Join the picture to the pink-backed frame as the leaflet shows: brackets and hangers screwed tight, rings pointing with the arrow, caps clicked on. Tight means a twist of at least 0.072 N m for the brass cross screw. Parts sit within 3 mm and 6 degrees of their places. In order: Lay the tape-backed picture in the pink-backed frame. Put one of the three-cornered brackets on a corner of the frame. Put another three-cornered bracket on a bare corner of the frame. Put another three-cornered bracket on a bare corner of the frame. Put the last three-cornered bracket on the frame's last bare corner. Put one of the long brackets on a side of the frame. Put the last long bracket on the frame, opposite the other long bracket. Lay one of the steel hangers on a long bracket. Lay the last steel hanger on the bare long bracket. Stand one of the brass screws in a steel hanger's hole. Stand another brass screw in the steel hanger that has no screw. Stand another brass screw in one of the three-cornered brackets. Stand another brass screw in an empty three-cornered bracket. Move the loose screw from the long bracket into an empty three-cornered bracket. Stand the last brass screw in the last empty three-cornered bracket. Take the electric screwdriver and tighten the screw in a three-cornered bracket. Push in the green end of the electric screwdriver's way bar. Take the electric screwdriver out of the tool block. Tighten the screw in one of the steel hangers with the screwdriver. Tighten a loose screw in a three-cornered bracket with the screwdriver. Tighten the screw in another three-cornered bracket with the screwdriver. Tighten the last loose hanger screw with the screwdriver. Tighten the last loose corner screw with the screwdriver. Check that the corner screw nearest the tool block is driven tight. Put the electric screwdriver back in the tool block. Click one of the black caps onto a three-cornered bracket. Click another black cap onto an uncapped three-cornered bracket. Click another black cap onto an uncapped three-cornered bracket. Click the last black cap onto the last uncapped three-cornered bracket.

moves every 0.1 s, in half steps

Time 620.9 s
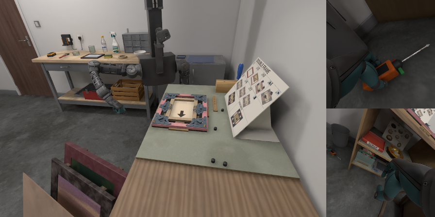C531 R406683535500600500593500463016t517525607i517569608m507543574r490540566e344609618 L556843638500600501413499550036t515481625i523430626m506430625r490460560e548707662

hold
L500496500r500499497
L500488500
L500474500
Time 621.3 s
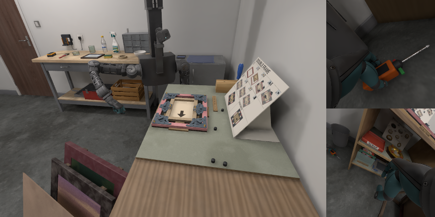C531 R405683535500600500593500463016t517525607i517569608m507543574r490540566e344609618 L556841638500600501413499550036t515481625i523430626m506430625r490459557e550707664

L502462501r500499499
L503448502
L502434501e569472559
L500426500500500500500e568468553
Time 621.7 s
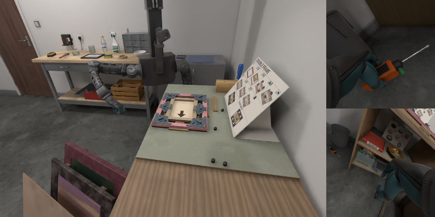C531 R406683536500600500593500463016t517525607i517569608m507543574r490540566e344609618 L556829638500600501413499550036t515481625i523430626m506430625r490458556e563702676

L499424497e560468548
L499430497
L498440499
L498460499
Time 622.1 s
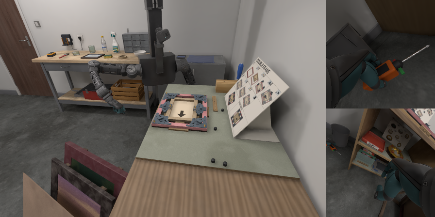C531 R406683536501600500593500463016t517525607i517569608m507543574r490540566e344609618 L556816638500600502414499550036t515481625i523430626m506430625r490458556e573696685

L501480498
hold
hold
hold
hold
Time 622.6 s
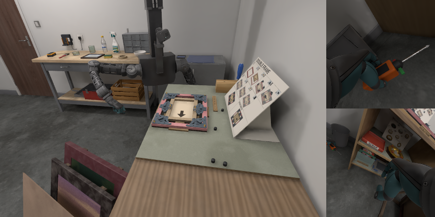C531 R406683535500600500593500463016t517525607i517569608m507543574r490540566e344609618 L556815638500600501414499550036t515481625i523430626m506430625r490458556e575695686

L500498500
R500496500 L500496500
R500490500e500492500 L498490499e503490499
R500484500e500482500 L500482500e503482499
R500478500e500474500 L500474500e500474500
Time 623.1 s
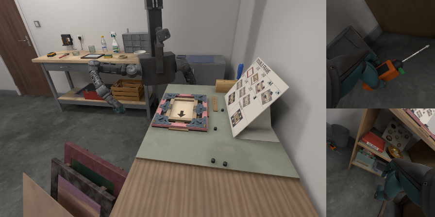C531 R406681536500600500593500463016t517525607i517569608m507543574r490540566e344607618 L556813637500600501414499550036t515481625i523430626m506430625r490458556e575693686

R500472500e500470500 L502470501e500468500
R500464500e500464500 L500462500t502465489r500499499e500462500
R500458500e500458500 L500456500e502458501
R501452498e500456500 L500450500e505454503
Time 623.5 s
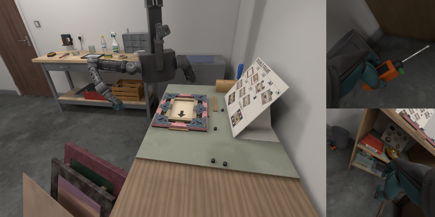C531 R406674536500600500593500463016t517525607i517569608m507543574r490540566e344600618 L556806638500600501414499550036t515481625i523430626m506430625r490457556e575686686

R500446500e501456503 L503446499e507452504
R500450500e501456503 L501448498e505452503
R500454500e500456500 L500452500e502454501
R500454500e500456500 L500452500e501454503
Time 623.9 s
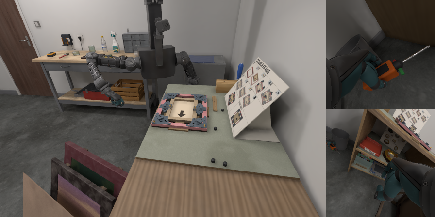C531 R406663536500600500593500463016t517525607i517569608m507543574r490540566e344591619 L556795638500600501414499550036t515481625i523430626m506430625r490457555e576676687

R500454500e500454500 L498454499e501454503
R500456500e500456500 L500454500e502456501
R500460500e501458498 L500458500e500458500
R501458498e500458500 L501456498e502458501
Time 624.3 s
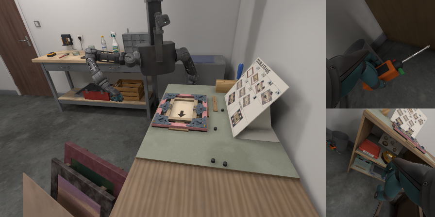C531 R405654536500600500593500463016t517525607i517569608m507543574r490540566e344582619 L556786638500600501414499550036t515481625i523430626m506430625r490457555e576667687

R503460499e500460500 L500458500e500458500
R500460500e500458500 L500458500e500458500
R500458500e500458500 L500456500e502456501
R500456500e500458500 L500456500e502456501
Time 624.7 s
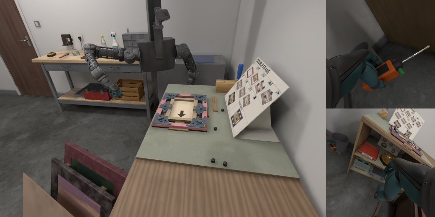C531 R406645535500600500593500463016t517525607i517569608m507543574r490540566e344573619 L556777637500600501414499550036t515481625i523430626m506430625r490457555e576658687

R500458500e500458500 L502456501e502456501
R500460500e500458500 L500458500e500458500
R500460500e500458500 L500456500e500458500
R500458500e500458500 L500456500e500456500
